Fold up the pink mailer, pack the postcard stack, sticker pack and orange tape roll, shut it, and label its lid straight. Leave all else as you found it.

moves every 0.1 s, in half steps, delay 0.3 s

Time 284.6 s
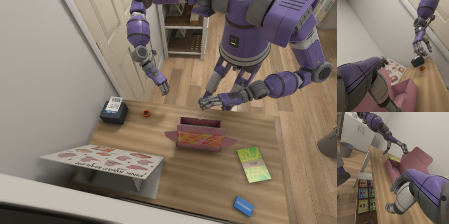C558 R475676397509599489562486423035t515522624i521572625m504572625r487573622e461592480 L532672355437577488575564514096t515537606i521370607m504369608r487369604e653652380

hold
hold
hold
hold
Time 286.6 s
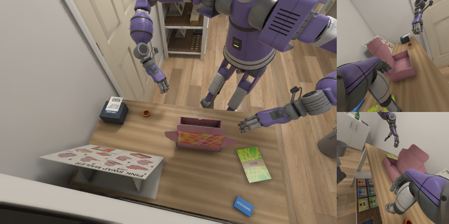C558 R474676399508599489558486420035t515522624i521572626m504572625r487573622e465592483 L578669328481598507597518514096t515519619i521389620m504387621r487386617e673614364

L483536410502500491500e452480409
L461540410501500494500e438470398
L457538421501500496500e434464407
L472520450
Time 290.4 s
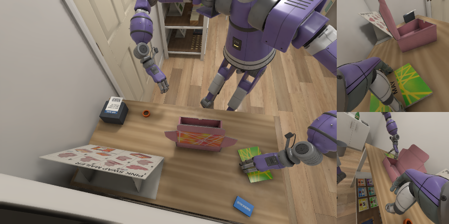C558 R474676399508599489558486420035t515522624i521572626m504572625r487573622e465592483 L577702296493599510599506515096t516516622i521396625m504400625r487399621e650616334

L500506500t501474505i500510502m499508501r500504501
L500516500
L500526500t500476505i500510502m499509501
L502536502t500474505r500503500
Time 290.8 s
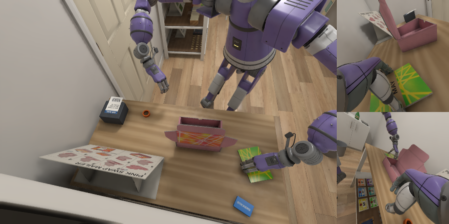C558 R474676399508599489558486420035t515522624i521572625m504572625r487573622e465592483 L577702296493599510599505516096t515513623i521400626m505400625r487400622e650615333

L502544502m499507501
L505546503r500503500
hold
L499504494500500500500
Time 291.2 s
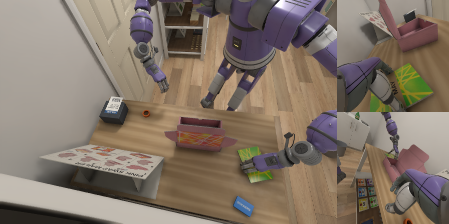C558 R474676400508599489558486420035t515522624i521572625m504572625r487573622e465592483 L576702296493599509599506515096t517516622i521402627m506403624r488402622e650617334

R499500494 Lr500503500
hold
Lt498475505i500511502m499508501
hold
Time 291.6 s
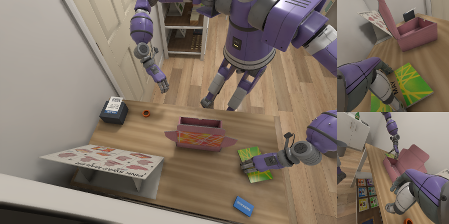C558 R474676399508599489558486420035t515522624i521572626m504572625r487573622e465593483 L576702295494599509599505515096t517514623i521401626m505401625r487401621e650616333

L500504500
hold
L500502500
L502492502
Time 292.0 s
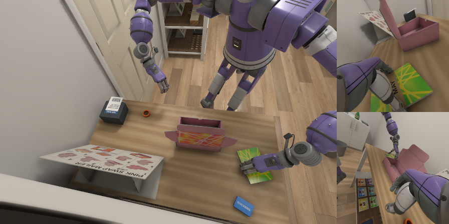C558 R474676399508599489558486420035t515522624i521572625m504572625r487573622e465592483 L576702295493599509599505515096t517514622i521401626m504401625r487401621e650617333

L503476504
L503464507
L504466511e506440489
L507470513t498476505m501508500r500506501e502444487
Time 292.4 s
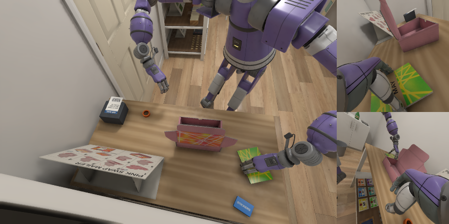C558 R474676399508599489558486420035t515522624i521572626m504572625r487573622e465592483 L576701295493599509599505515096t517514623i521401626m504401625r487401621e650616333

L503472514
L503474518502500500500
L506464533t498476505r500505501
L514454552502496500500
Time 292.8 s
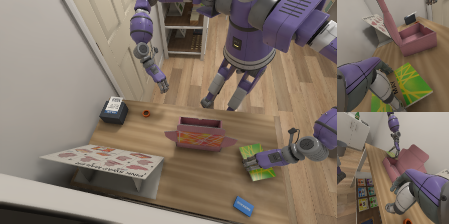C558 R474676399508599489558486420035t515522624i521572626m504572625r487573622e465592483 L577693298493599509599506516096t517514623i521401626m505401625r487401621e651603331

L517454568500490500500e567524575
L515462581500488500500e565532585
L512474587500486500500e555538589
L509480592500484500500e548538593
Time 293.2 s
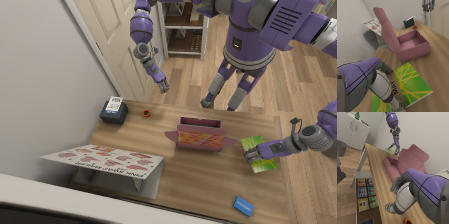C558 R474676399508599489558486420035t515522624i521572625m504572625r487573622e465592483 L579685308493599509598505519096t516514623i521401626m505401625r487401622e662605342

L497482592500484502500e533528577
L482484589500482502500e520530563
L456488571500482500500e498546531
L428492548500482500500
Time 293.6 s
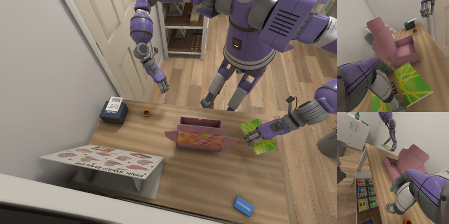C558 R474676399508599489558486420035t515522624i521572625m504572625r487573622e465592483 L581680324492599508596506528096t516514623i521401626m505401625r487401622e670611356

L412492529500482502500
L406496522502482502500
L406496518500482502500e419588458
L408494517500482500500e405598473
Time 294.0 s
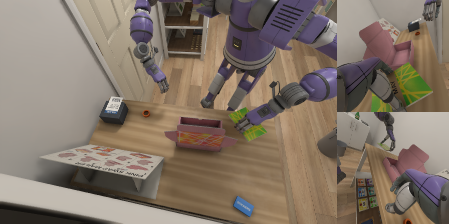C558 R474676399508599489558486420035t515522624i521572625m504572625r487573622e465592483 L570678337490599507591506540096t516514623i521401626m505401625r487401622e670621363

L412494517500476502500e397602493
L417494514498468502500
L430496509498464502500i499512502
L444494504498464502500
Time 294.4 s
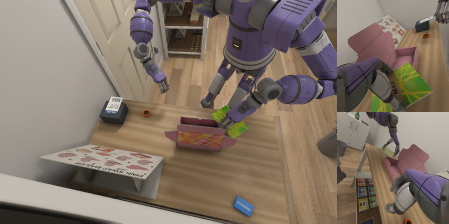C558 R474676399508599489558486420035t515522624i521572625m504572625r487573622e465592483 L551677341489599506585506553096t516514623i521401626m505401625r487401622e654640355

L456496502500462502500
L461496499500462502500
L463498499498462500500
L463498499498462500500
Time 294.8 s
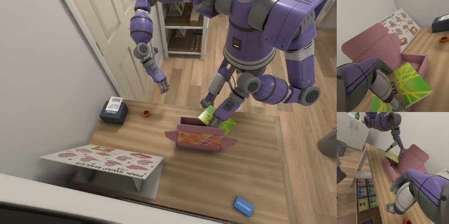C558 R474676399508599489558486420035t515522624i521572626m504572625r487573622e465592483 L537676342487599502568508573096t516514623i520401626m505401625r487401622e633658359

L462498501500462502500
L462498501500462502500
L463498499498460500500
L463498499498462500500e427502512
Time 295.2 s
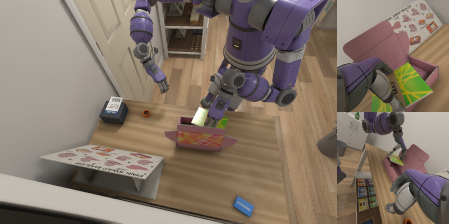C558 R474676399508599489558486420035t515522624i521572625m504572625r487573622e465592483 L529676342486599498545508589096t516514623i520401626m505401625r487401622e616666366

L474498501500474500500e453496499
L490498500e481496495
hold
hold
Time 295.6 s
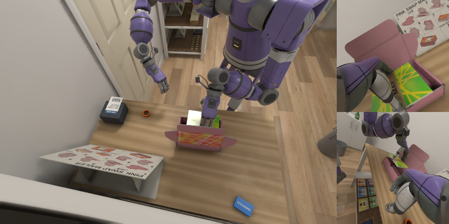C558 R474676399508599489558486420035t515522624i521572625m504572625r487573622e465592483 L521675342487599493518509598096t516514623i520401626m505401625r487401622e598668370

R500500500 L493524473
L485550452
L488562459
L494560481
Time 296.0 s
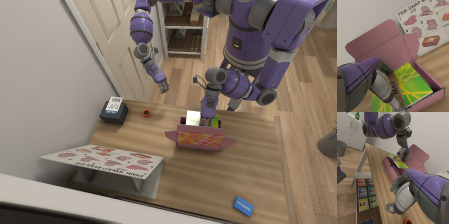C558 R474676399508599489558486420035t515522624i521572626m504572625r487573622e465592483 L520677340487599493517509598096t516514623i520401626m505401625r487401622e598668370

L499560496
L500558500498500500500e522504506
L500548500496500501500e519502503
L502538500
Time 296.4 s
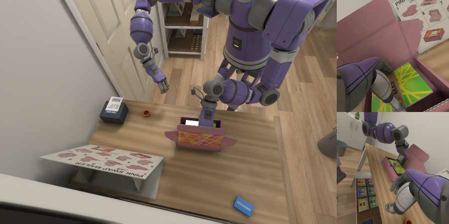C558 R474676399508599489558486420035t515522624i521572626m504572625r487573622e465592483 L519690334487599494517509598096t516514623i520401626m505401625r487401622e601668371

L500530502496500503500
L500528502496500503500
L500516502496500501500
L500508502t499482504i500509502m501505500r500504501
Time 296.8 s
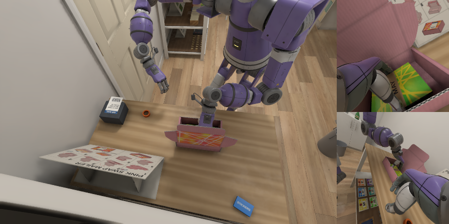C558 R474676399508599489558486420035t515522624i521572625m504572625r487573622e465592483 L519699334487599491517511598096t516514623i520401626m505401625r487401622e604669372

Lt500494502i500503501m500502500r500501500
Lt500501500i500499500m500499500r500499500
Li500499500m500499500r500499500
L500506502t500501499i500498499m500498500r500498500
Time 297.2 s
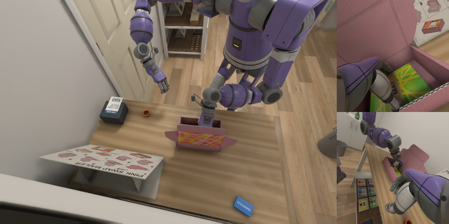C558 R474676399508599489558486420035t515522624i521572626m504572625r487573622e465592483 L519700334486599490517512598096t516514622i520401626m505401625r487401622e604669372

Lt500502499i500497499m500497500r500497500
Lt500503498m500497500r500497500
Lt500504498i500496499m500497500
Lt502504498
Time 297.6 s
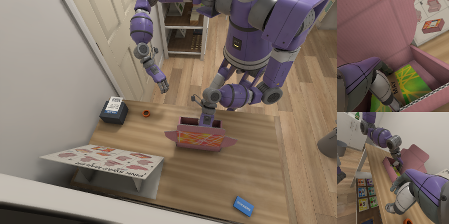C558 R474676399508599489558486420035t515522624i521572626m504572625r487573622e465592483 L519700334486599491517512598096t516516622i520401626m505399625r487399622e604669372

Lt500504498
Lm500497500
Lt500506497i501496498m499494499r501495499
Lt499506496
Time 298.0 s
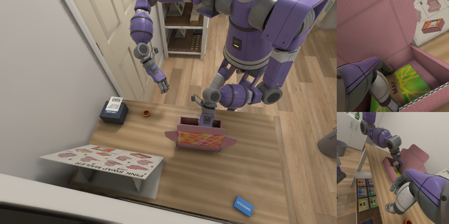C558 R474676399508599489558486420035t515522624i521572626m504572625r487573622e465592483 L519700334486599490517512598096t516517621i520397625m505398625r487397622e604669372

L500500502t499502499m499495499
L502472500r500499500
L502438500
L505418503500502500500e487496484
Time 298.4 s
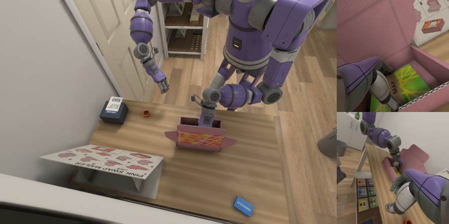C558 R474676399508599489558486420035t515522624i521572625m504572625r487573622e465592483 L519700334486598490517513598096t516516620i521397625m504397626r488393621e604669372

L514424512504506499500t500505498i500499500m501500500e494494481
L537434522508516499500t500503498i500503501m500503501
L563450531511526496500t500487504i500520501m500519500r500513501
L583474521509534496500t500478506i500522501m500519500r500518501
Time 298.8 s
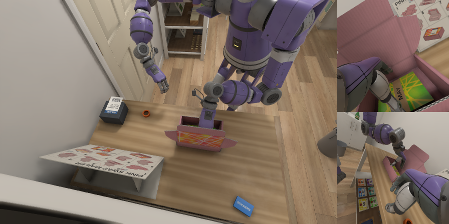C558 R474676399508599489558486420035t515522624i521572625m504572625r487573622e465592483 L520686336486599491519512597096t515518620i521398625m504394625r488392621e603668370

L593492505506536497500t500498502i500496499m500498500r500502500
L600502491504538497500t500495501i500490498m500495500r500499500
L601506483502538500500t500493500i500497498m500501499r500503500
L599510473500532500500t500489500i500507499m500511499r500511500
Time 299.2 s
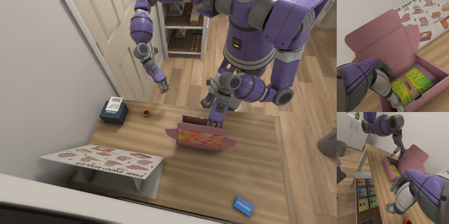C558 R474676399508599489558486420035t515522624i521572625m504572625r487573622e465592483 L536679340487599499540506591078t515505624i521414627m504409626r488405622e621665366

L595514466500524500500t500490500i500504500m500510500r500511500
L591520452t500496500i500505500m500505500r500504500
L587526441500504500500t500496500i500504500m500503500r500504500e581414509
L584530435t500496500m500501500e563426513
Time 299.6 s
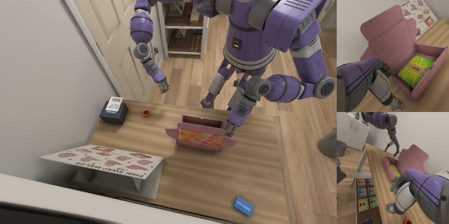C558 R474676399508599489558486420035t515522624i521572626m504572625r487573622e465592483 L557681335487599503560505580069t515497625i521411625m504413625r488411622e652647363

L577530435t500499500
L559524426500498500500t500491500i500506500m500503500
L536516412500496500500t500499500i500501500m500500501
L502504404498494500500t500495500i500502500m500501500
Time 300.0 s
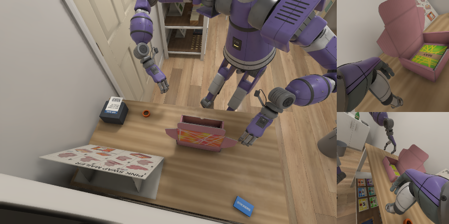C558 R474676399508599489558486420035t515522624i521572626m504572625r487573622e465593483 L572686324487599503562505578062t515492625i521415625m504416625r488415622e664633364

L475494399498494500500t500503500i500497500m500499500
L461492401498494500500t500502500
L459492402498492500500m500499500
L461490400498492500500
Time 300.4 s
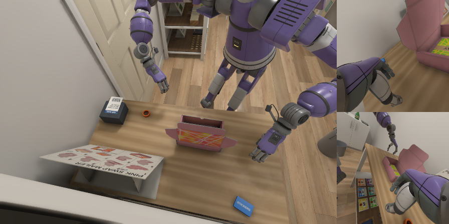C558 R474676399508599489558486420035t515522624i521572625m504572625r487573622e465592483 L576688303487599503560506580056t515488625i521418626m504417625r488415622e663626354

L463490399498492500500
L463490399498492500500
L461492401498494500500
L462492403498494500500
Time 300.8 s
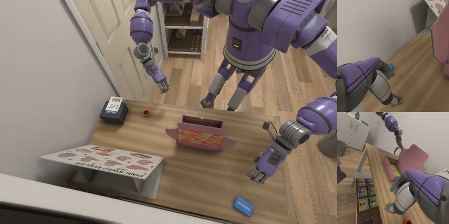C558 R474676399508599489558486420035t515522624i521572626m504572625r487573622e465592483 L569687285487599502556506583060t515490625i521416626m504416625r488415622e655624342

L463492409500494500500
L473496444
hold
L498502500498500500500
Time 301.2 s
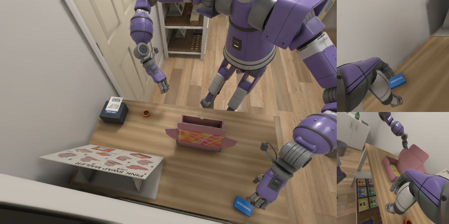C558 R474676399508599489558486420035t515522624i521572625m504572625r487573622e465592483 L561685262486599501551506586060t515490625i521416626m504416625r488415622e636629331

hold
hold
hold
R499500496
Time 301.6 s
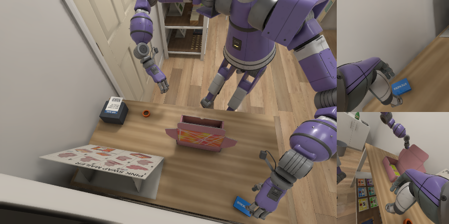C558 R474676399508599489558486420035t515522624i521572626m504572625r487573622e465592483 L559684259486599501551507586060t515490625i521416626m504416625r488415622e633630330

R499494484494502501500
R499486460484506501500
R496476434476512501500
R489464408466518502500e497520482
R480452392458526504500e498526478
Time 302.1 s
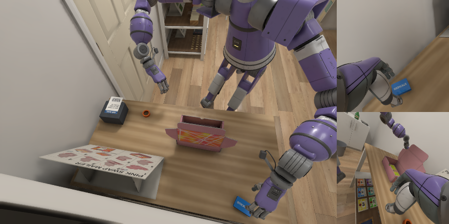C558 R474675396508599486557484420035t515522624i521572625m504572625r487573622e465594482 L559684259486599500551507586060t515490625i521416626m504416625r488415622e633630330

R469442380454534505500e499536476 L500500500
R457434380454542505500e501546473
R443436391458552502500e503556475
R426440408465562498500e506562477
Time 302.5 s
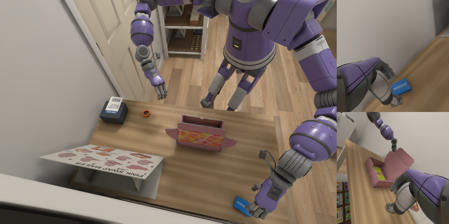C558 R472668379504594465548468419035t515522624i521572626m504572625r487573622e465597479 L559684259486599500551507586060t515490625i521416626m504416625r488415622e633630330

R416456434477566494500
R412480464490568488500e515572481
R415506492501568482500e519576484
R430536517513562473500e524574487
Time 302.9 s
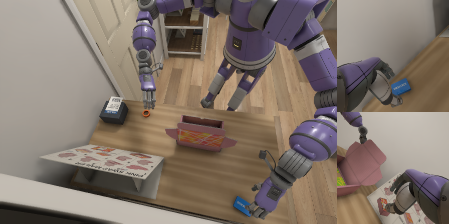C558 R458654354483579441514443419035t515522624i521572626m504572625r487573622e465609471 L559684259486599500551507586060t515490625i521416626m504416625r488415622e633630330

R450558536524554467500e527570491
R471572552531544462500e529566492
R496576556533530461500e528558497
R513572557531520460500e526550499
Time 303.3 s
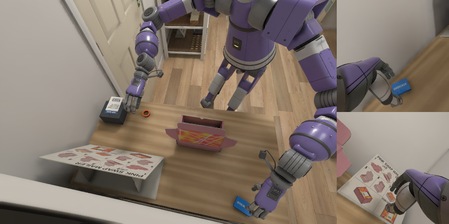C558 R442657353472585456468448421035t515522624i521572626m504572625r487573622e470623469 L559684259486599500551507586060t515490625i521416626m504416625r488415622e633630330

R524562552528512462500e524542499
R529550543522506467500e520534500
R524534532516502477500e516524501
R518522521511500484500e510514500
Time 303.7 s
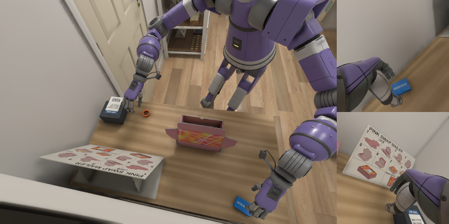C558 R442672366492598481442480421035t515522624i521572626m504572625r487573622e475634468 L559684259486599500551507586060t515490625i521416626m504416625r488415622e633630330

R508508511
R503504504
hold
hold
